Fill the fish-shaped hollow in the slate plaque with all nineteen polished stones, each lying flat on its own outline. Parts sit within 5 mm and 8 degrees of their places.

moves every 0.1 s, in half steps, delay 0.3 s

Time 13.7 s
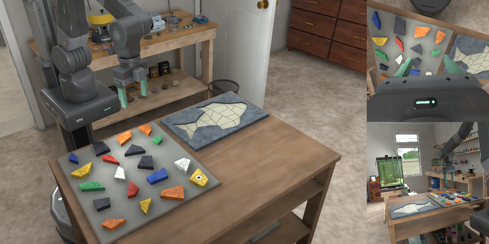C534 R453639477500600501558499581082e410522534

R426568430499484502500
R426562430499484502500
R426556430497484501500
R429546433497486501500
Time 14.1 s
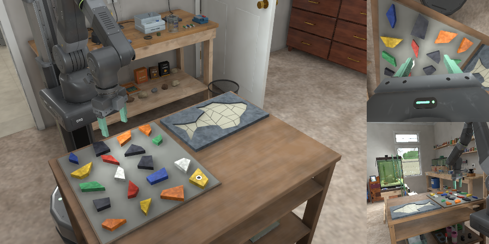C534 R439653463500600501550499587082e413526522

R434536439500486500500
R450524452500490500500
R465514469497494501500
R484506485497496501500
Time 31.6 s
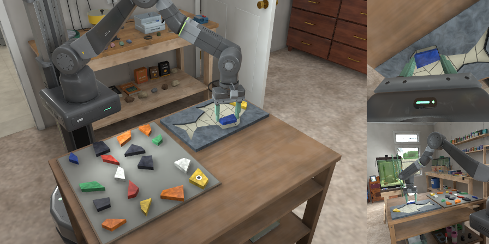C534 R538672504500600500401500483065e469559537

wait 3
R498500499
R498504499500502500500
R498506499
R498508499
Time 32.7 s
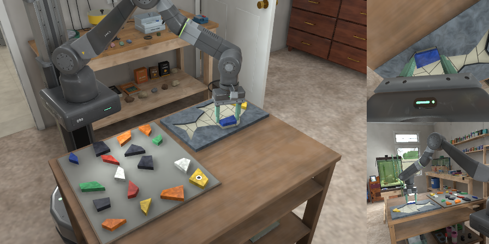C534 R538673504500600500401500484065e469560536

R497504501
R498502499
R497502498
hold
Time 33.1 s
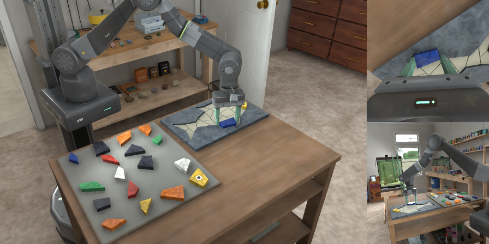C534 R538675504500600500401500484065e470562536

R497500498
hold
hold
hold
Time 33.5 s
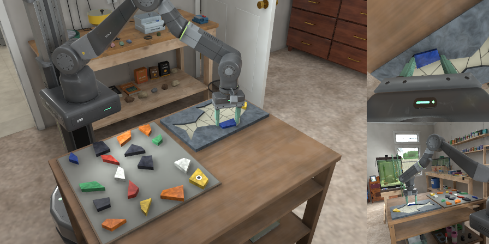C534 R538676503500600500401500484065e470562536

R497498501500500500510
R497498501500500500505
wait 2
R497490501
R497476501
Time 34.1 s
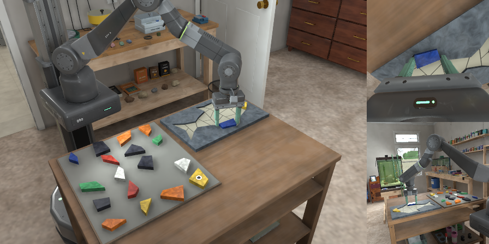C534 R538676503500600500401500484075e470562536

R491466492
R476464478
R457468456500502500500
R438470437
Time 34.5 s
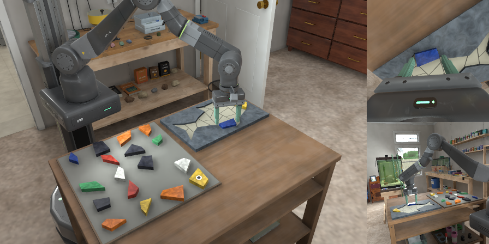C534 R537673503500600500401500484070e470561536

R423476420500502500500
R417478414500504500500
R414484412
R414490412499504502500
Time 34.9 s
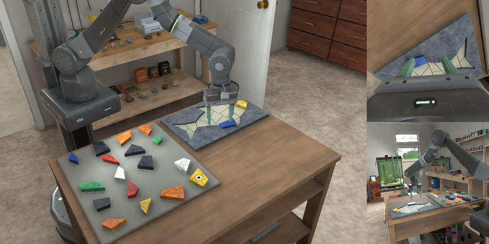C534 R527667492500600500401500485070e463555532

R414494412
R415496413
R415496413498502499500
R414498412498504499500
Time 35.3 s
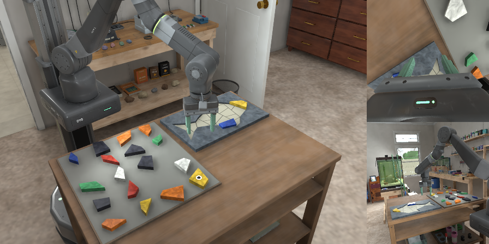C534 R507664470500600500401500487070e452548519

R414498412500504500500
R415500413499504502500
R415502413499504502500
R415504413
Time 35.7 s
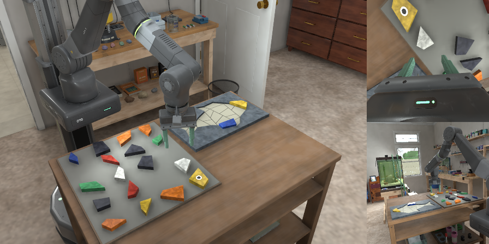C534 R488664451500600500401500490070e443547508

R417506414500502500500
R419508418500504500500
R431510430
R451510450
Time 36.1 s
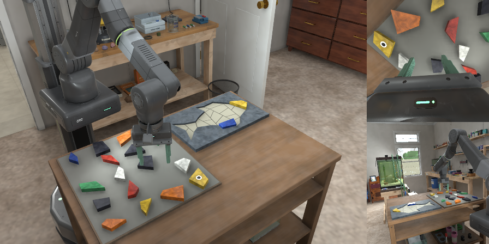C534 R472665434500600500400500491070e437549500

R472508473
R489504491
hold
hold
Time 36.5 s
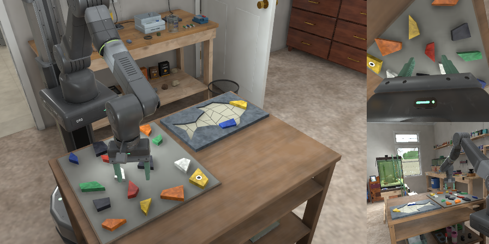C534 R459667421500600501400500493070e431553490

hold
R499498502
hold
R501498503
hold
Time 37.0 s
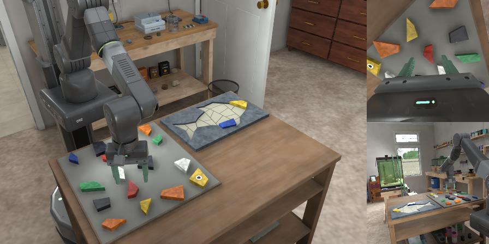C534 R459668420500600500400500493070e431553489

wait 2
R499506502500502500469
R499514502
R499516502
R499514502498500499500
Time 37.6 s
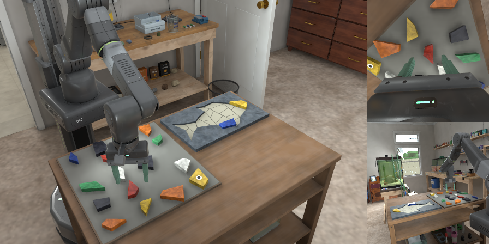C534 R459668420500600500400500493070e431554489

R499514502
R499514502
R499512502
R501510503
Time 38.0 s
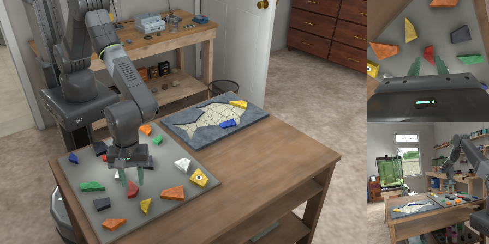C534 R459671420500600500400500494039e432555488

R501512503
R499512502
R499508502
hold
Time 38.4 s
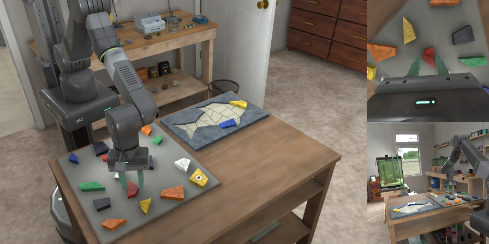C534 R459674420500600500400500494039e433557487

hold
hold
R499498502500500500461
hold
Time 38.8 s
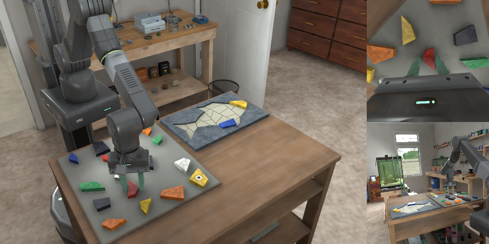C534 R459676420500600500400500494039e433557486

hold
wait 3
R499496502
R499488502
R499480502
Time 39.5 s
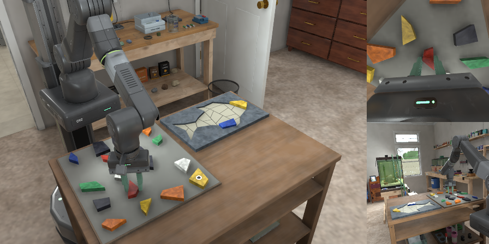C534 R459676420500600500400500494030e433557486

R499472502
R504470512500498500500
R512470529500492500500
R523474557500484500500
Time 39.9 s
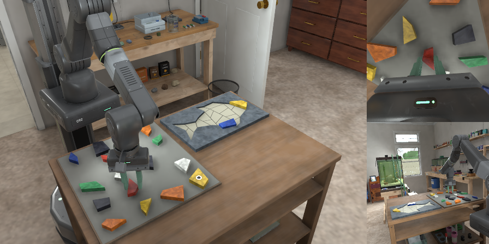C534 R459673420500600500400500494030e432556487

R536476585500476500500
R544482606500470500500
R548488615500468500500
R549492616502468501500
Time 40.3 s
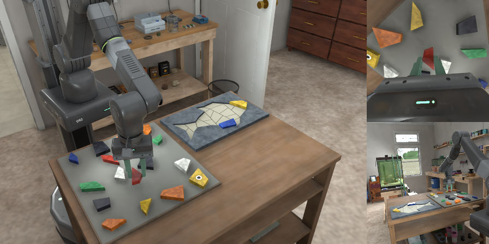C534 R463668429500600500401500485030e432551493

R549496616502466501500
R548498615500466500500
R548498615501466498500
R548500615503468499500
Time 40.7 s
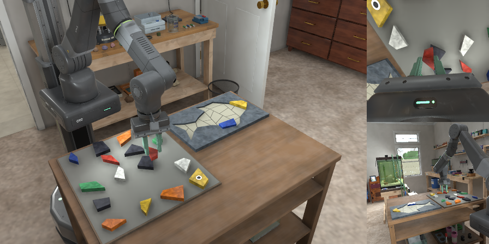C534 R473665453499600500408499462030e436543507

R548502615502468501500
R549508614500468500500
R546512610501468498500
R538516593501472498500
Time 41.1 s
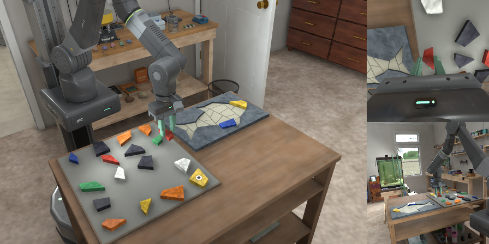C534 R484666478499600500420499440030e440538521

R527518567501480498500
R514516537503490499500
R505510515
R499504502
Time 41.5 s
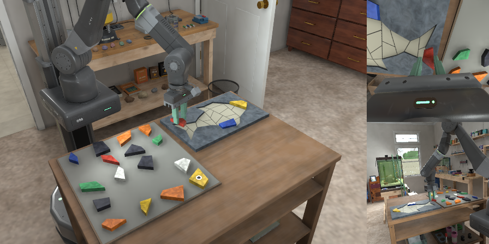C534 R494669500500600499435499424030e446538534

R497500501
hold
R497498501
hold
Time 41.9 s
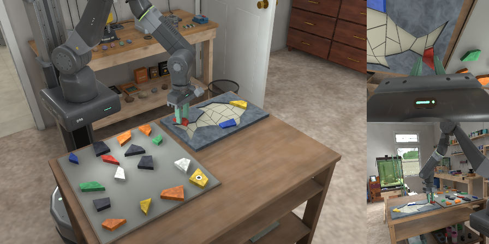C534 R495671503500600501437500422030e448539535

hold
hold
R496498500
hold
hold
R498498499
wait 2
R497502501498498499500
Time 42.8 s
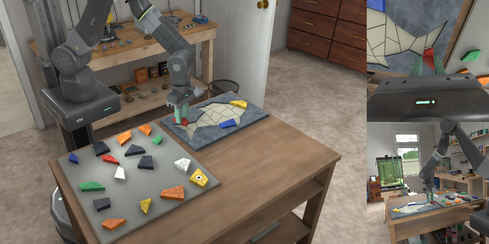C534 R495671503500600501437500422030e448539535

R497506501
R499510502500498500500
R499510502
R497508501
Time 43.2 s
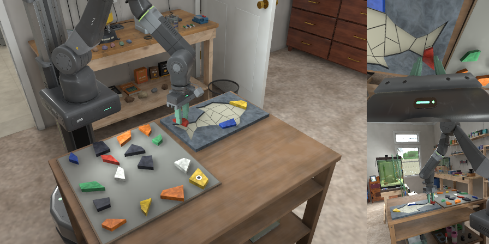C534 R495672503500600500438500422030e448540535

R497508501
R497508501
R497506501
R496504500
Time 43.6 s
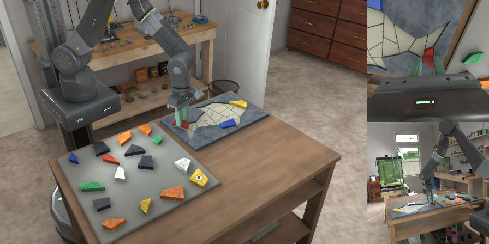C534 R495674503500600500438500421030e450541535

R494502501
R494502501
R494500501
hold
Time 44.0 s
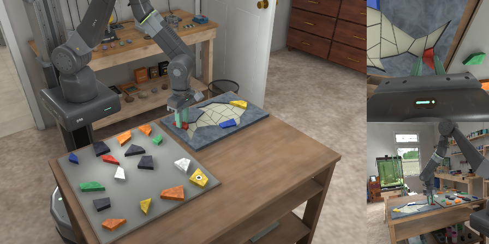C534 R495676503500600500438500421030e451542534

hold
hold
R497500501500500500510
R497500501500500500508
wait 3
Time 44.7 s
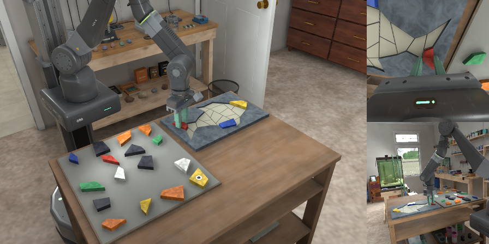C534 R494676503500600500438500421030e451542534

hold
R497488501
R497474501
R491466492500506500500
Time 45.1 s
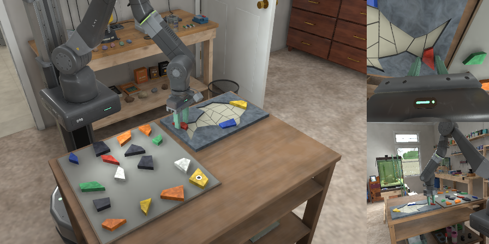C534 R494676503500600500438500421038e451542534

R480466480500518500500
R464470460500534500500
R443474438500550500500
R429476422500562500500
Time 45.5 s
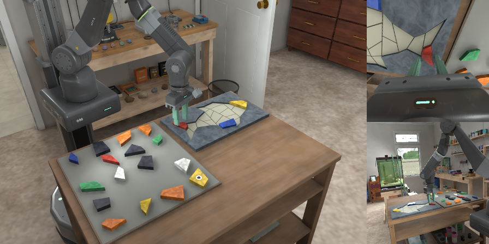C534 R493671502500600500436500423038e448539535

R424480419500568500500
R425484417500570500500
R423490416499570502500
R423494416499570502500
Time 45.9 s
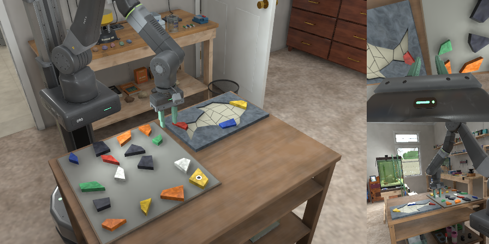C534 R479665486500600501408500460038e437535527

R423498416499570502500
R423500416499570502500
R423500416497570501500
R424498419497568501500
